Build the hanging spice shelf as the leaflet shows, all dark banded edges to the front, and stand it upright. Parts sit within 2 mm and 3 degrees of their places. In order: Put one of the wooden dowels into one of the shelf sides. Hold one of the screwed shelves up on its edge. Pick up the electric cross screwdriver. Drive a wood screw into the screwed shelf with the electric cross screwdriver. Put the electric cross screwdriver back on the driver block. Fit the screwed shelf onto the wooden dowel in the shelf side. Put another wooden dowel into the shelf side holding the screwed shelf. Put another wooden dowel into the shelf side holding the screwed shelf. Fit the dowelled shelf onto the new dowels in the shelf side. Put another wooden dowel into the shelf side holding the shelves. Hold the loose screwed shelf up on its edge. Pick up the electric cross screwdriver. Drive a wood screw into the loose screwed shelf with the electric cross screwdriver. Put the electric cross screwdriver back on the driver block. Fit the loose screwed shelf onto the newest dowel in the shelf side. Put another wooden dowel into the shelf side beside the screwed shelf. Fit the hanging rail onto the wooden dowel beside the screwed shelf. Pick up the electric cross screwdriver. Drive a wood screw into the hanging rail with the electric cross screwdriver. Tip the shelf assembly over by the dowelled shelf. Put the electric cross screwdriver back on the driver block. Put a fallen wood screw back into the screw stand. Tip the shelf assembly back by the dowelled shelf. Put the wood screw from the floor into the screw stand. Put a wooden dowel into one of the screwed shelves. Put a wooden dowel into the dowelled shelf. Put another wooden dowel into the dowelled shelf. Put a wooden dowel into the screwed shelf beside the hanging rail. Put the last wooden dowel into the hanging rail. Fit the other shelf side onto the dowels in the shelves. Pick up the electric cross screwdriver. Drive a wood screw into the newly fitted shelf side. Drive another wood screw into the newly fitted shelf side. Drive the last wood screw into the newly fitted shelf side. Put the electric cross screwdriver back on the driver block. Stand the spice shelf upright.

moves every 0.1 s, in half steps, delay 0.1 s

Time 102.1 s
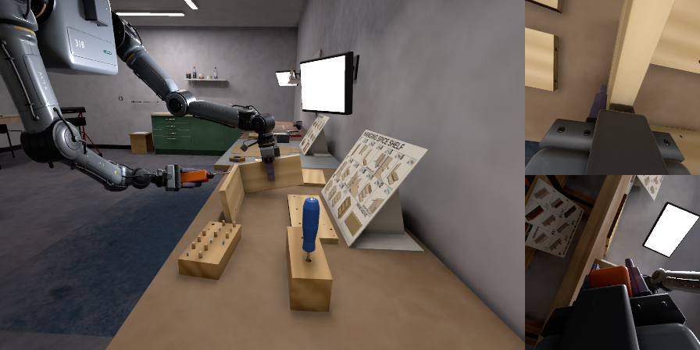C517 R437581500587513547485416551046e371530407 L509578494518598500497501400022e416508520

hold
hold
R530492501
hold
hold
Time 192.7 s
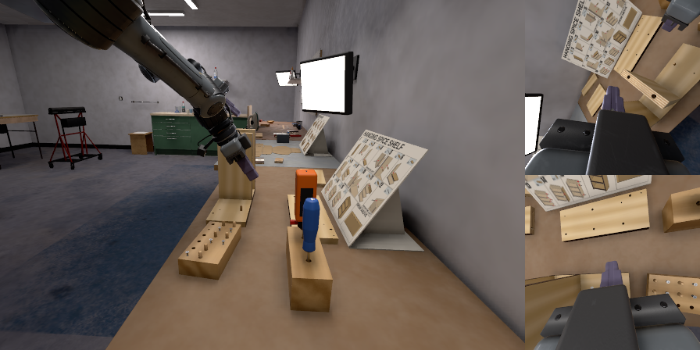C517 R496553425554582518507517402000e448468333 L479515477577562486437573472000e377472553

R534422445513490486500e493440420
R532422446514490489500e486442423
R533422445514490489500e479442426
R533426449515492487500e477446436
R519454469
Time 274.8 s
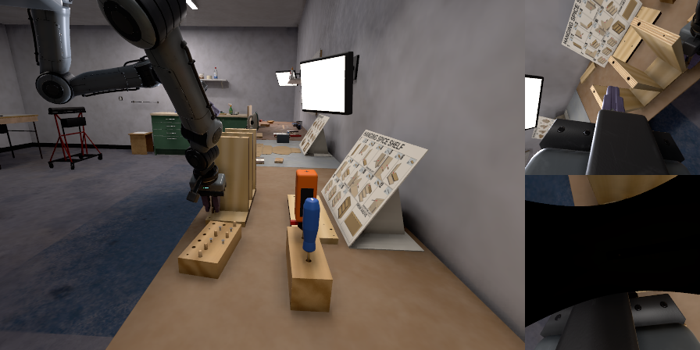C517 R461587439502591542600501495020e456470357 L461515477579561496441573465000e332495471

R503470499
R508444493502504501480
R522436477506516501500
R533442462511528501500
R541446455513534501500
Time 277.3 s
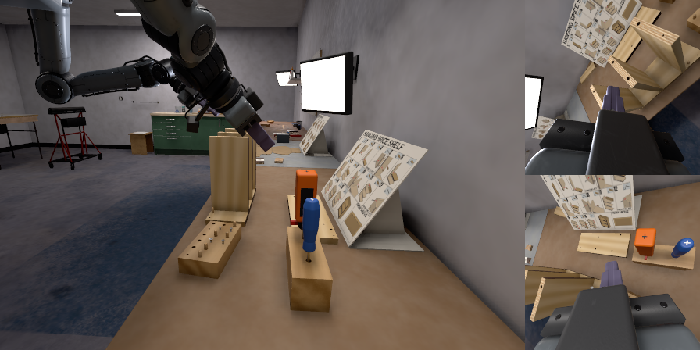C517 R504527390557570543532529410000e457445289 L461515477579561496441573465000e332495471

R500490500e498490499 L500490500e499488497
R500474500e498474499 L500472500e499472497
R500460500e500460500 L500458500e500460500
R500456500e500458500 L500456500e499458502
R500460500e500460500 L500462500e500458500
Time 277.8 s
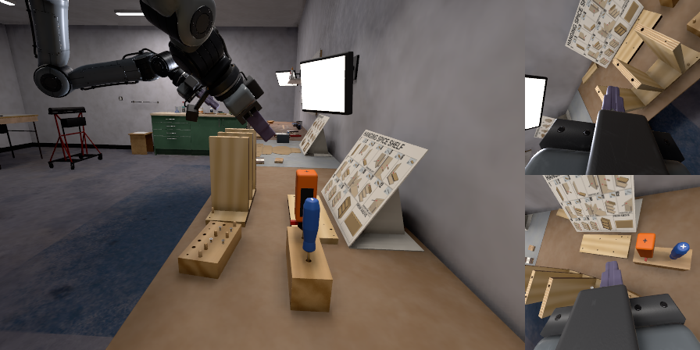C517 R504519390557570543532529410000e456438289 L461507477579561496441573465000e332488471

R500474500e499470502 L500474500e498468499
Re500488500
hold
L500500500
hold
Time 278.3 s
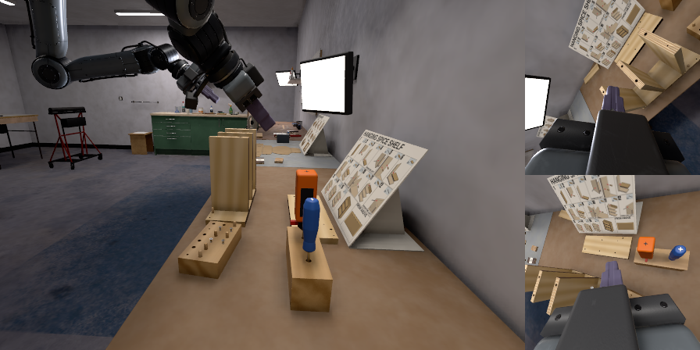C517 R504516390557570543532528410000e456434289 L461504477579561496441573465000e332484471

hold
B501501499
B505503497
B511506492
B519510487
B526515481
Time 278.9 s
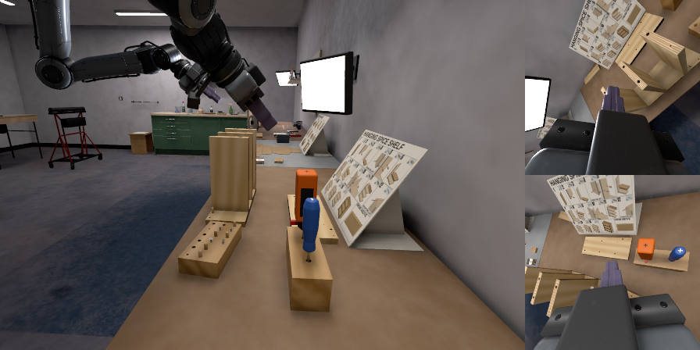C517 R506516390558570542531528409000e457434291 L465504478579561494441573466000e337484475

B533518477
B539521473
B544524469
B549526465
B553528462
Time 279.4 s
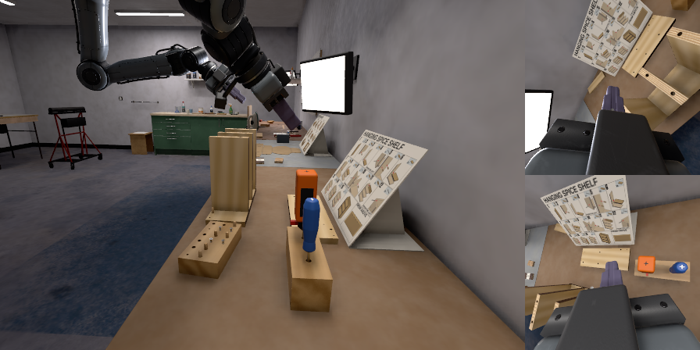C517 R522516393562570536521529407000e463434299 L489504484578561486437573472000e364484496

B557529460
B559531458
R500500500 B561532457
B561532457
B561531457
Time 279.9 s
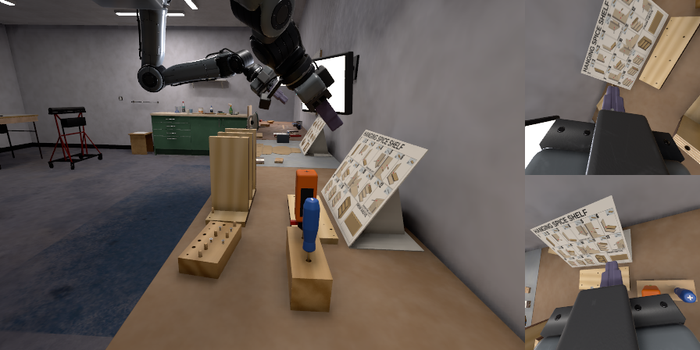C517 R546516394567570525506529404000e473434310 L528504489575561474434573482000e407484521

B561531457
B559531458
B556530460
B552527463
B548525466
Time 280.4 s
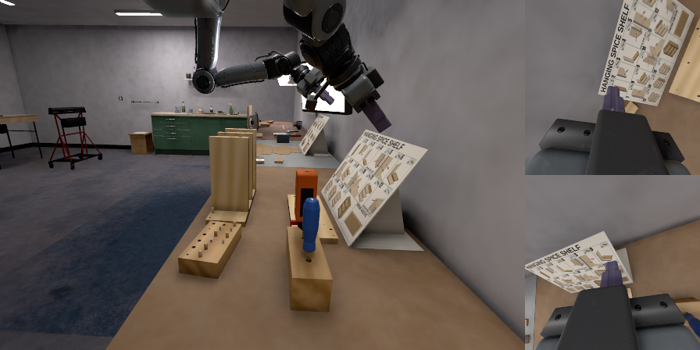C517 R570516390570570514491529405000e485434319 L568504487569561463432573493000e452484537

B543523469
B537520473
B531517478
B525514483
B518510487
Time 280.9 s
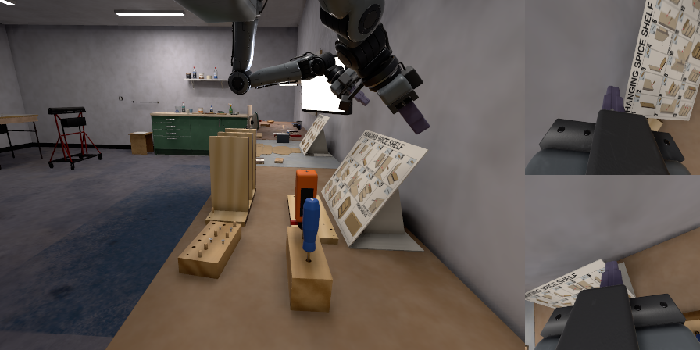C517 R585516385571570507481528406000e493434324 L593504482565561455432573500000e481484544

B511506492
hold
hold
hold
R500500500501500498500
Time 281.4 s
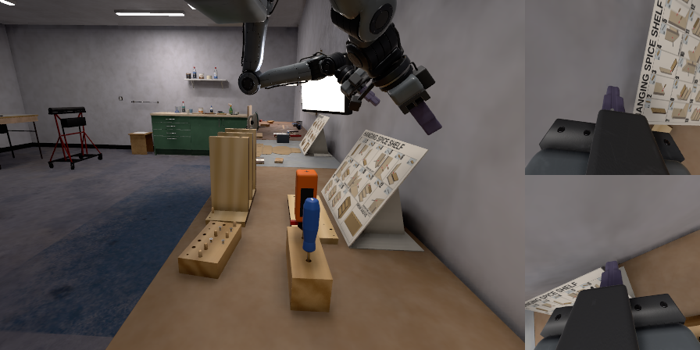C517 R588516384571570505479528406000e494434324 L598504481564562454431573502000e485484545

hold
hold
hold
L486528535507500508540
L471556572514500513540
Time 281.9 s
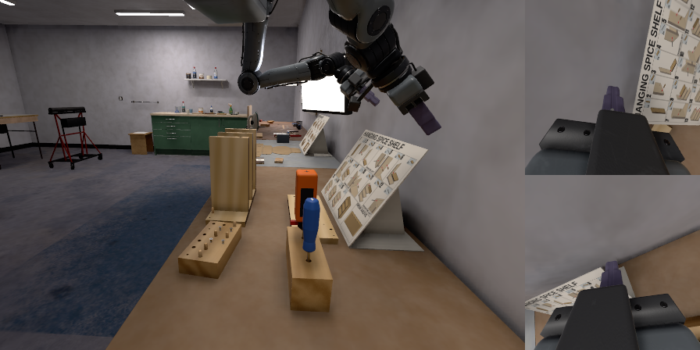C517 R588516384572570506479529407000e493434324 L598504481564562454431572502000e485483547

L467566589517500517540
L466566586517500517540
L467562584517500517540e487480538
L465564585516500518540e488480534
L467564584517500517540e491480533
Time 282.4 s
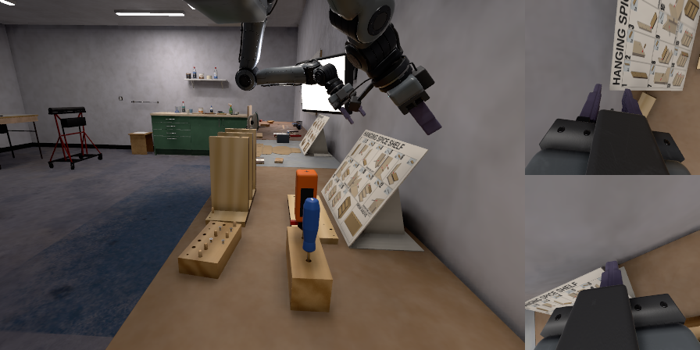C517 R588516385572570506479529407000e493434324 L588522505553578465421560512054e480477559

L467564584517502517529e493478534
L467564584517502517500e496480531
L469564585518500517500e501482527
L477572582519500520500e517490521
L489576576521500521500
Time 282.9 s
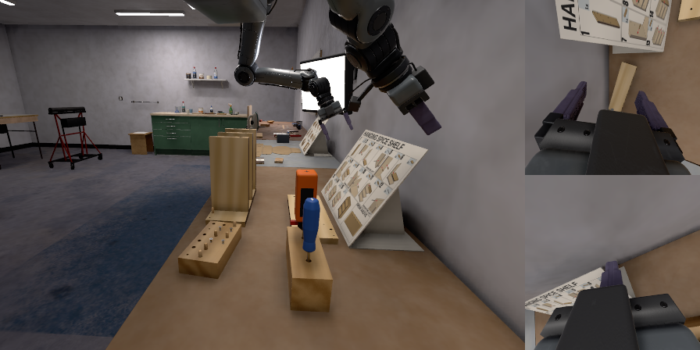C517 R588516385572570506479529407000e493434324 L580541528539590479412543522090e480472567

L510580564523500522500
L525586549524500524500
L547584531522500524500
L559580516523500522500
L564574506523500522500
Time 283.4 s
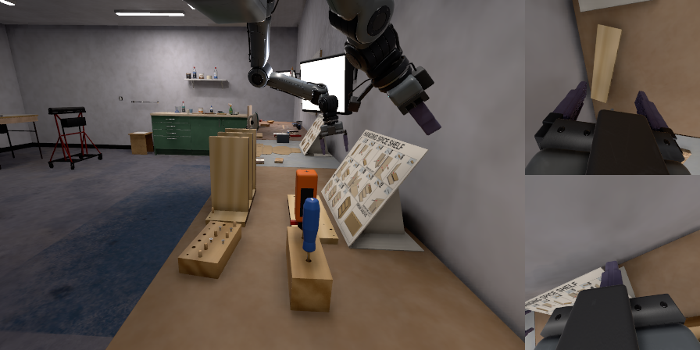C517 R588516385572570506479529407000e493434324 L587564542519598498406518528090e504476563

L561572502519500520500
L548570501516500514500
L530564501511500510500
L513540500
L504512500502500501500
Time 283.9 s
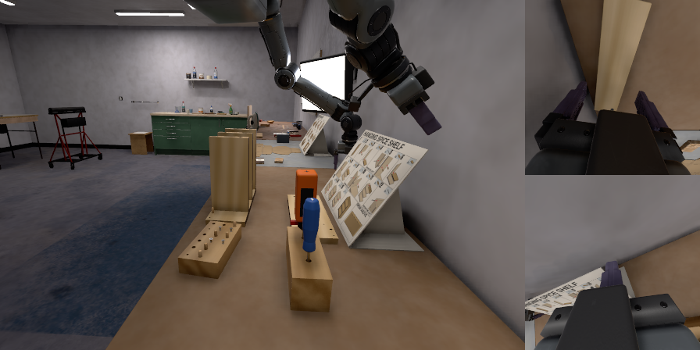C517 R588516384572570506479529407000e493434324 L599582543504599512405500530090e528476550

hold
L499500497
hold
hold
hold
hold
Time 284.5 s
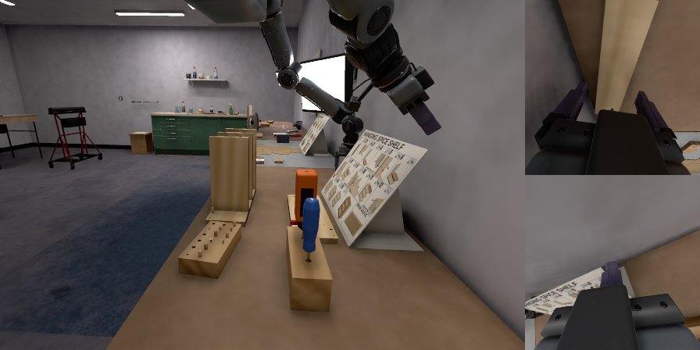C517 R588516385572570506479529407000e493434324 L600583543504599513405500530090e528477550

L498520499
L498538499
L499536497
L500528500
L500524500
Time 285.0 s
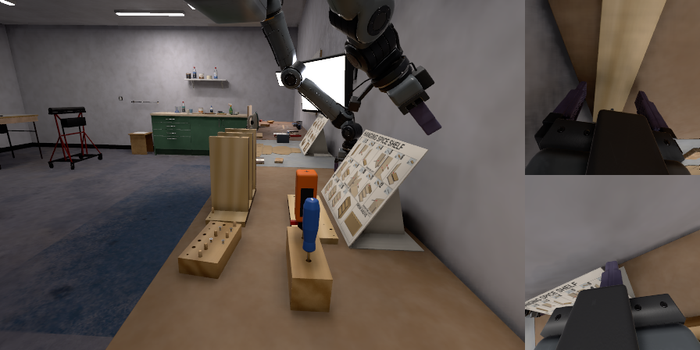C517 R588516385572570506479529407000e493434324 L599590543504599513405500530090e532476545

L501522498
L500512500
hold
hold
L499500502500500500460
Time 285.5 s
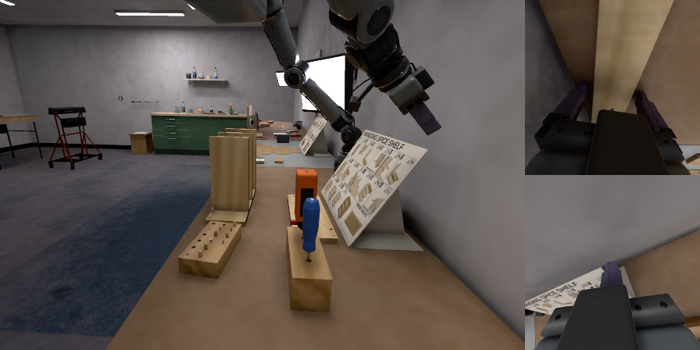C517 R588516385572570506479529407000e493434324 L599593543504599513405500530090e534476543

L500500500500500500460
L500500500500500500460
hold
L500500500500500500460
L500500500500500500460
L500500500500500500490
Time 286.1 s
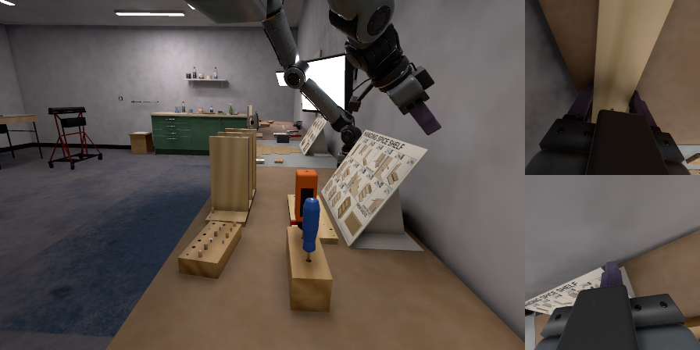C517 R588516385572570506479529407000e493434324 L599593543504599513405500530064e534476543

L500500500500500500490
L500500500500500500490
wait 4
L498476499
L492450498498498499500
L471434502490492498500e422512554
L450428499482486496500
L436428499479482497500
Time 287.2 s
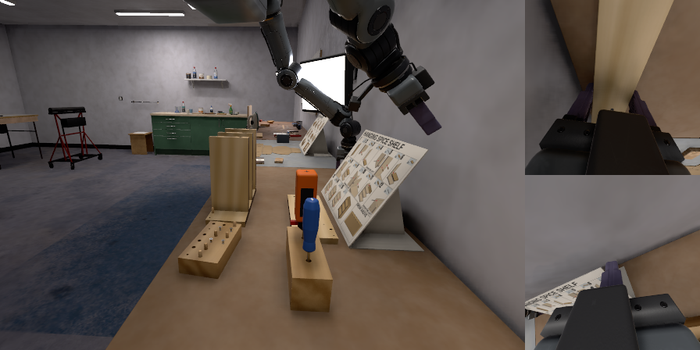C517 R588516384572570506479529407000e493434324 L595582542505600508403503526064e518478554

L434428500478482496500
L432428499475480497500
L429428496475480497500
L433428486476480495500
L439426480478480496500e426494507
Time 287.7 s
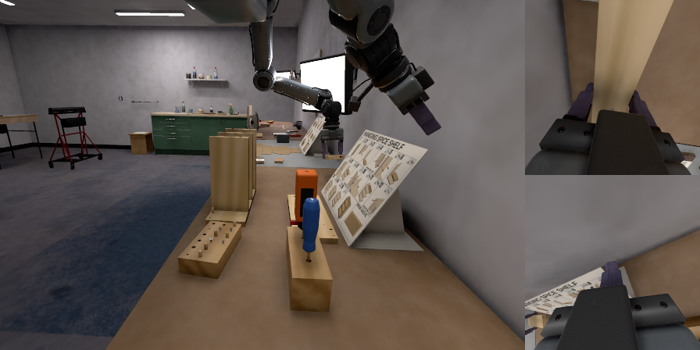C517 R588516385572570506479529407000e493434324 L576562541510599488401511507064e493479559

L448424465477482498500e443480526
L462424449477484498500e458466547
L477430432479486497500e480462552
L489438420483488499500e502466552
L502444410486490498500e526470548
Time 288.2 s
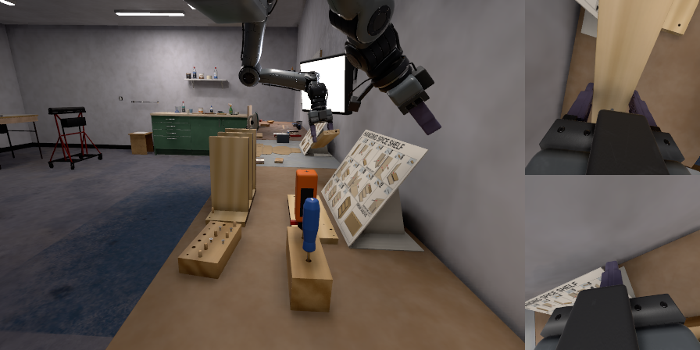C517 R588516385572570506479529407000e493434324 L565542528517595472402514488064e484471570

L510446408487492499500e539484529
L513448407489494499500e548496511
L515450407490494498500e552502502
L516452410490492498500e556504498
L514452409489492499500e562504494
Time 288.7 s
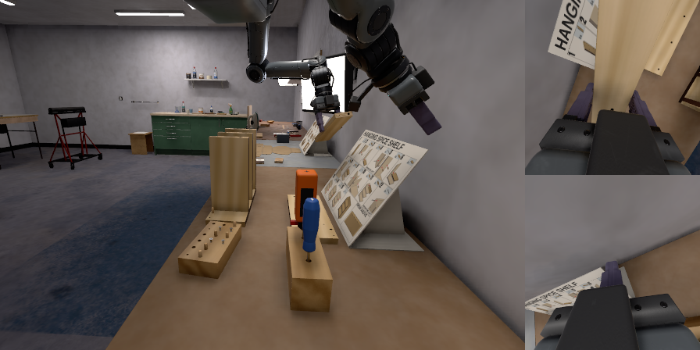C517 R588516384572570506479529407000e493434324 L568528503521591465403514480064e497470573

L514450409490494498500e572502492
L514450409490494498500e577502486
L513450411489494499500e585496483
L514450409492494498500e594490478
L515450412492494498500e598486471
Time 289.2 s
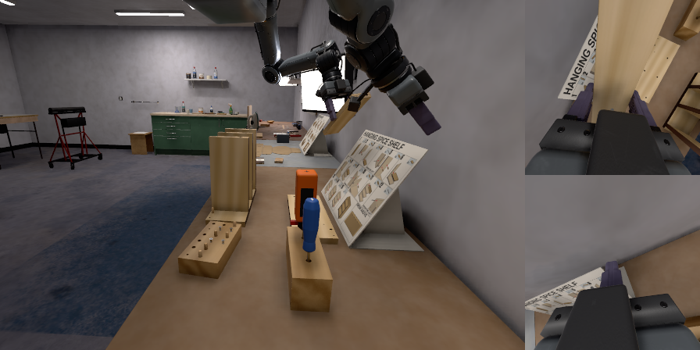C517 R588516384572570506479529407000e493434324 L571514478525588458405513472064e519469568

L513450411489494499500e597484464
L513450411489492499500e596482455
L512454417492494498500e589478451
L509470449e553484467
L503490484498498499500e516494490
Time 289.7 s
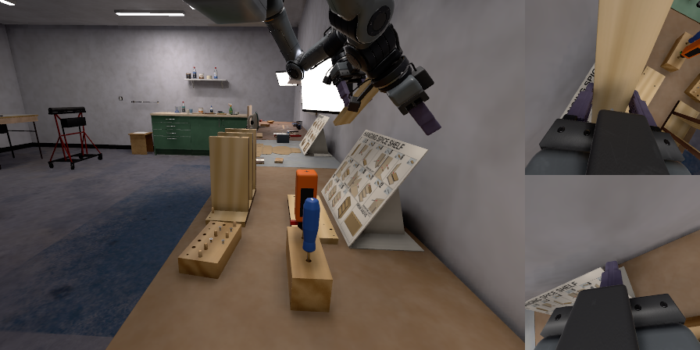C517 R588516384572570506479529407000e493434324 L575502455529584454407512465064e542464557

hold
hold
R499466513500486496540 L504482478487492499500
R495434524502470492540 L507464457478482496500
R493422525500466491540 L509458449474478494500
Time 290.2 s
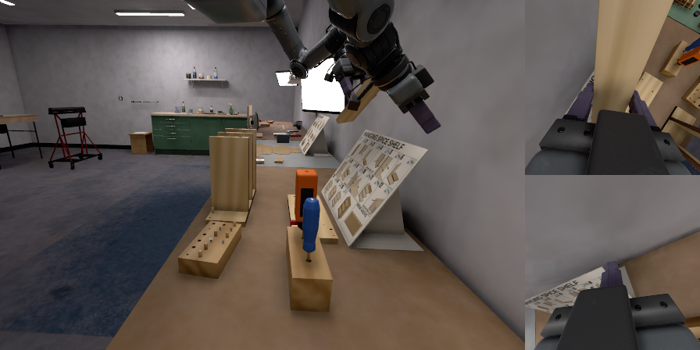C517 R588511387572568511487530405000e491431322 L575499451532581450409510460064e541466556

R494422528501466489540 L510456450472478494500
R495424531502466490534 L508456451472478494500
R494422528502466490500 L508456451471478495500
R494422528501466489500e484460486 L508456451471478495500
R492424527500466491500 L510456451472478494500
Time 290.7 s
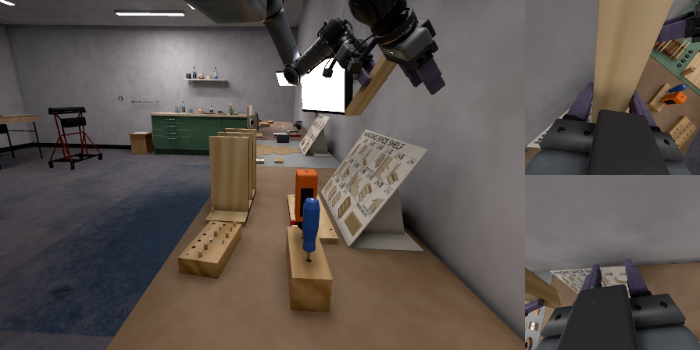C517 R586490394571561535521530407045e485421318 L578487437547564439420501440064e533473553

R492424527502466492500 L509456453472478494500
R492426527502466492500 L510456456474478494500
R492428527502468490500 L511458459475478493500
R493426525502468490500 L511458457475478493500
R490426526500466491500 L510458456474478494500
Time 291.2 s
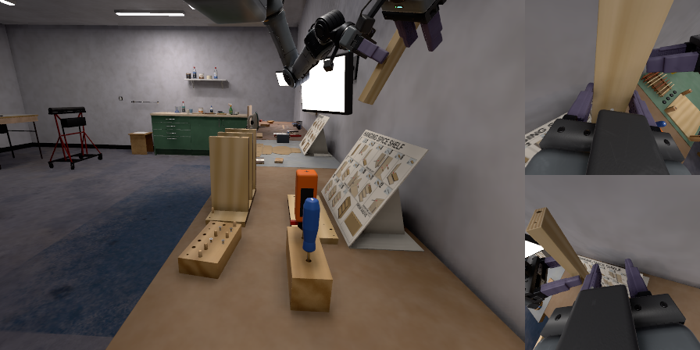C517 R583469402562554557551527419045e482414316 L580476424562546437434488426064e536475543

R490424526500466491500 L510458456474478494500
R490424526502466490500 L506472472483484494500
R490426526502466490500 L502490490
R493450519501478494500e515480501
R497482507 Le506496501
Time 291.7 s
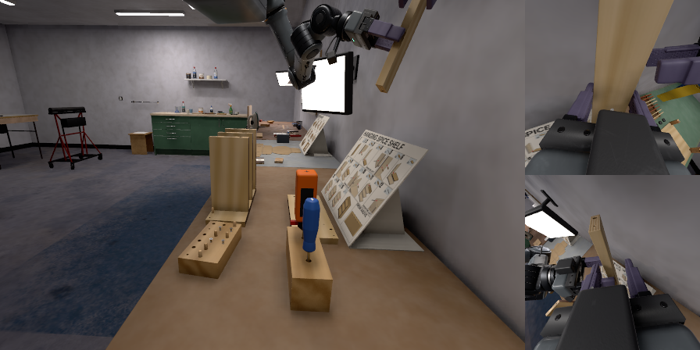C517 R581449409546549574576522439045e485409316 L581469417572535440444478420064e538478530

hold
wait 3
L500498500
hold
hold
hold
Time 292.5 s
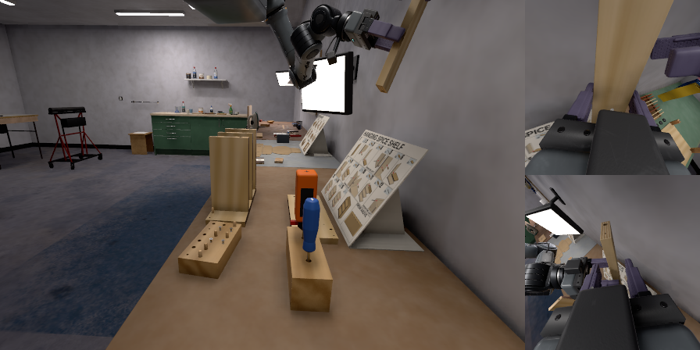C517 R580448409545549575577522440045e485408316 L581469417572535440444478420064e538477530

B497499501
B490498504
B482497508
B474496512
B467494515
B460492518
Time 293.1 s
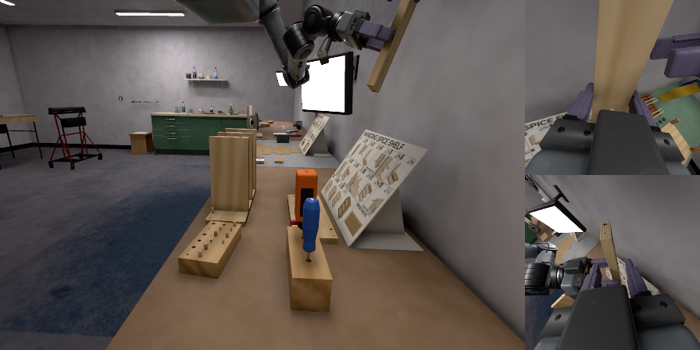C517 R573448413543549576578522442045e479408317 L574469421573535442446478419064e525477533

B454491521
B448490524
B443490526
B439489528
B436487530
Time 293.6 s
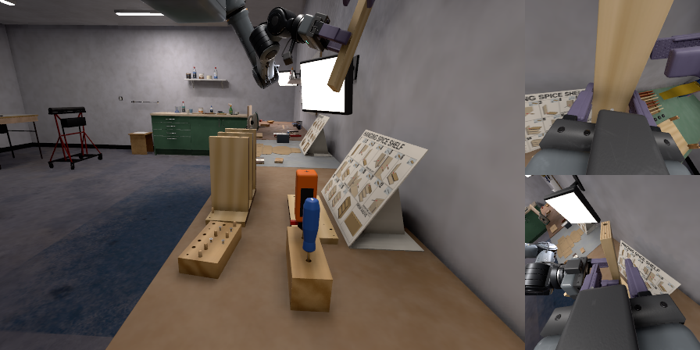C517 R548448423536549579583522449045e462408320 L548469431578535448453478414064e488477539

B434486531
B432487531
B432487531
B432487531
B433487531
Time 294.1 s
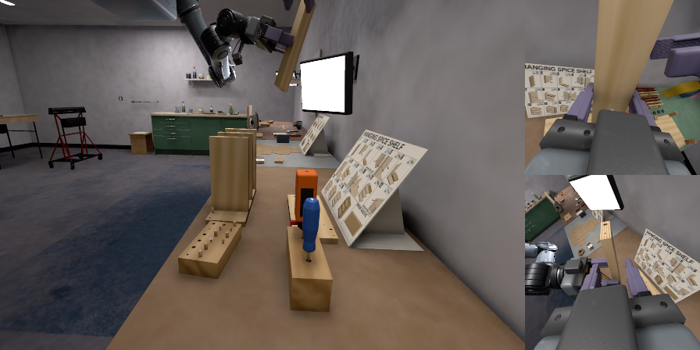C517 R514448432526549583589522459045e441408320 L513469440584535458464478409064e440477540

B435487530
B439488528
B443489526
B448490524
B453491521
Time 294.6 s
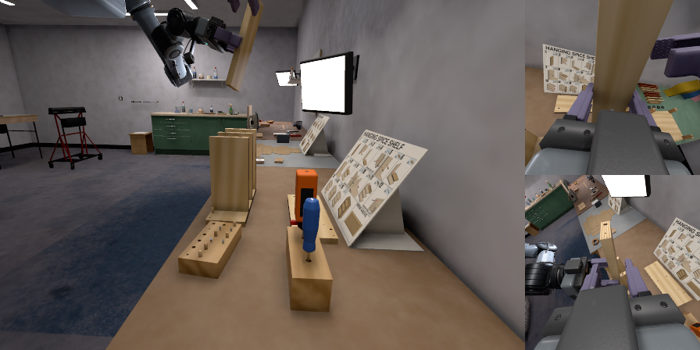C517 R482448438517549585593522469045e423408318 L481469446588535468474478406064e399477537

B460493518
B467494516
B473495513
B481497509
B489498505
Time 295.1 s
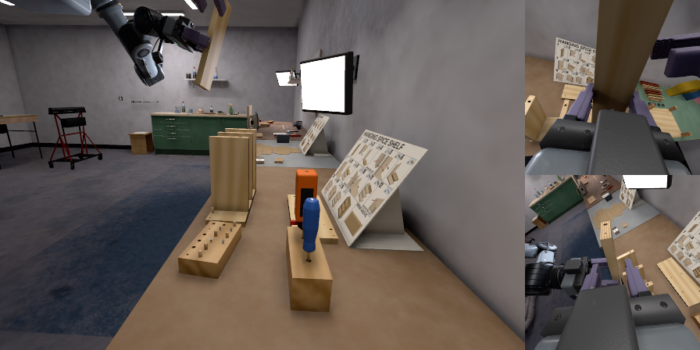C517 R464448439512549586594522475045e413408316 L462469447590535473480478405064e377477533

hold
hold
hold
hold
hold
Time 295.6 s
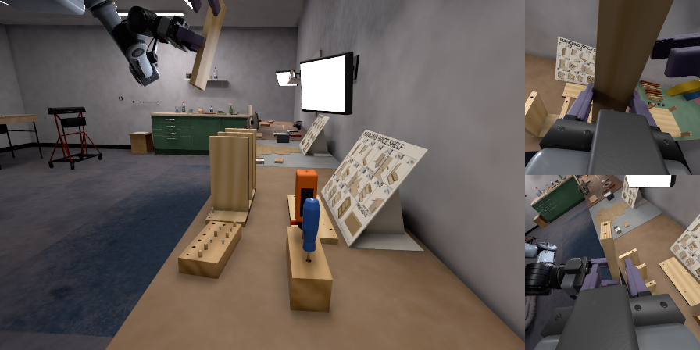C517 R463448439511549586594522475045e413408316 L461469447590535474480478404064e376477533

R500506500 L500504500
R500518500e500518500 L500518500e500518500
R500534500e500536500 L500534500e500536500
R500546500e500544500 L500546500e497544501
R500550500e500544500 L500548500e495542502
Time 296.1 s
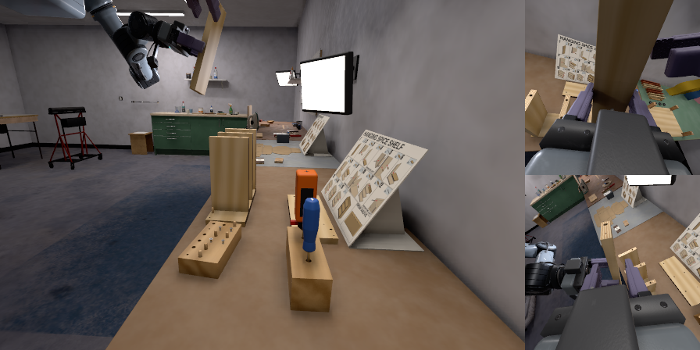C517 R463454439511549586594522476045e413415316 L461475447590535474480478404064e375483533

R500546500e500542500 L500544500e497540501
R500540500e500540500 L500540500e500540500
R502538501e500540500 L500540500e502540501
R500540500e500540500 L500540500e500540500
R500538500e500538500 L500536500e500540500
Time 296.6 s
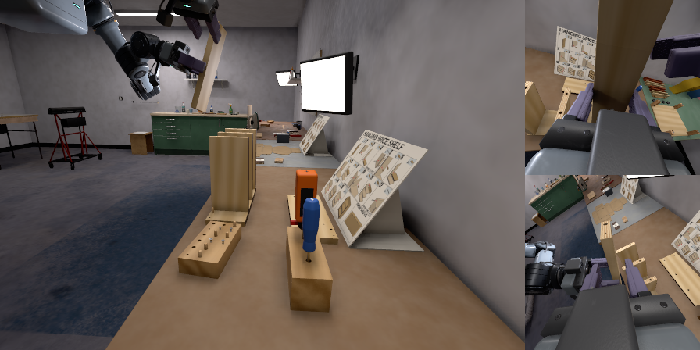C517 R463466439511549586594522476045e413426316 L461487447590535474481478404064e375494534

R500532500e498538499 L500532500e504540497
R500520500e498530499 L500520500e508532497
hold
hold
hold
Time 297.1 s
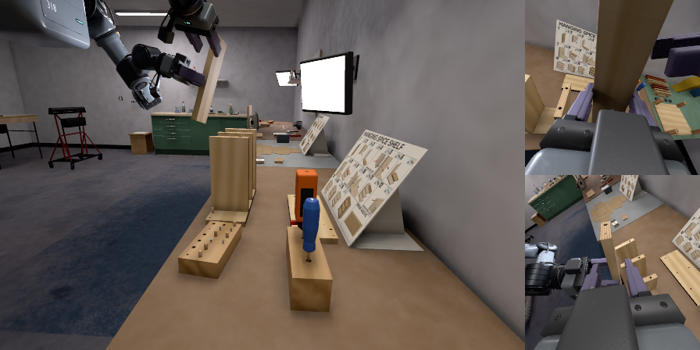C517 R463471439511549586594522475045e413432316 L461493447590535474480478404064e376501533

hold
hold
R503512521499502502500
R506524543
R508530554
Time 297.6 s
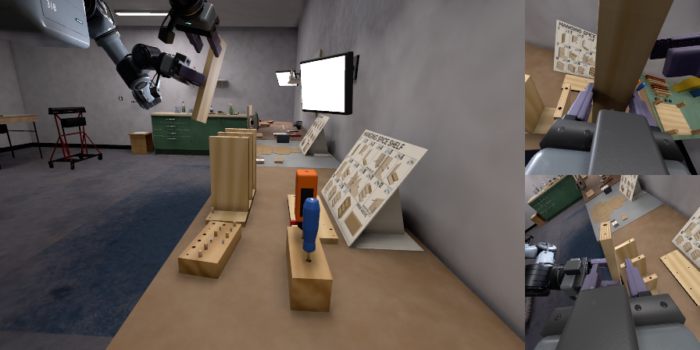C517 R463473442511549586594523475045e417433319 L461493447590535474481478404064e376501533

R508530553
R506524543
R503518530
R501510516
hold
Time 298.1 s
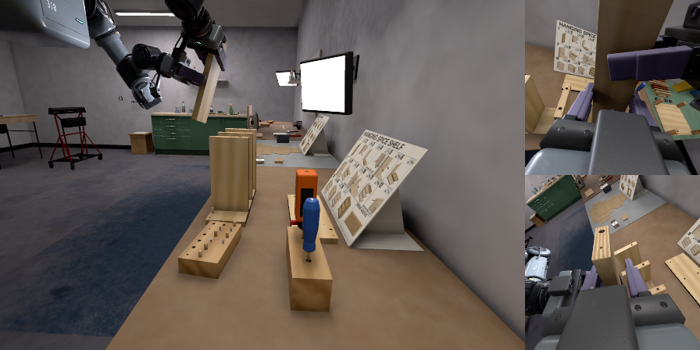C517 R465480454511549586594523475045e424437326 L461493447590535474481478404064e376501533

hold
R500500500500500500460
R500500500500500500460
R500500500500500500460
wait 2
R500500500500500500467
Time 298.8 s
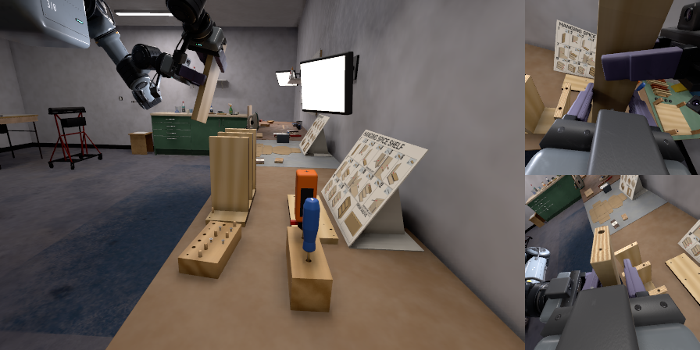C517 R465480454511549586594523475026e424437326 L461493447590535474480478404064e376501533

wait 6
L500500500500500500526
hold
hold
hold
hold
